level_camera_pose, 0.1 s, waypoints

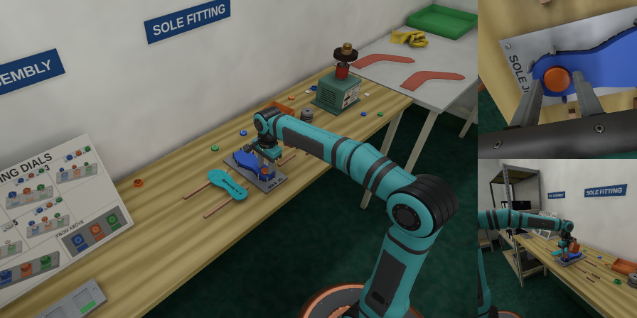R 95 917 947, 0 100 0, -68 0 74, 39. Camera 976, -1 68 74, 100 1 0
R524729487500600500432500574039

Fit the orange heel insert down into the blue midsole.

R524728487500600500432500573039
